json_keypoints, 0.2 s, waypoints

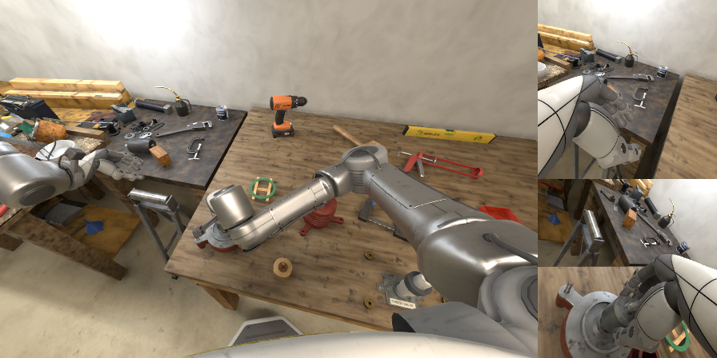R 469 101 126, 0 0 -100, 91 42 0, 42, tips 14 20 133, 26 78 135, 6 78 136, -11 46 61. L 582 323 265, 27 -58 -77, -91 -42 0, 34, tips 14 -26 134, 26 -76 135, 7 -76 136, -11 -43 71. Base. Camera 134 -7 688, 65 -9 -76, -14 -99 0
{"right": {"points": [468.7, 100.5, 246.0, 440.5, 87.6, 126.0, 496.9, 113.9, 126.1], "thumb": [13.6, 19.7, 133.5], "index": [25.9, 78.3, 135.2], "middle": [5.6, 78.0, 135.5], "ring": [-10.7, 46.5, 60.6]}, "left": {"points": [549.2, 392.6, 356.8, 557.1, 311.5, 264.6, 606.0, 334.2, 264.6], "thumb": [14.4, -25.7, 134.5], "index": [25.6, -75.5, 135.3], "middle": [6.6, -75.9, 135.5], "ring": [-10.6, -43.4, 71.1]}, "base": [0.0, 0.0, 0.000]}

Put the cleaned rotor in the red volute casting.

{"right": {"points": [467.0, 99.5, 246.4, 439.2, 86.7, 126.4, 495.0, 112.8, 126.5], "thumb": [13.6, 20.4, 133.0], "index": [25.9, 79.7, 135.2], "middle": [5.7, 79.3, 134.6]}, "left": {"points": [547.5, 391.8, 357.7, 555.6, 310.8, 265.5, 604.3, 333.4, 265.6], "thumb": [14.2, -25.8, 134.5], "index": [25.6, -75.8, 135.5], "middle": [6.6, -75.9, 135.6], "ring": [-10.6, -43.7, 70.5]}}
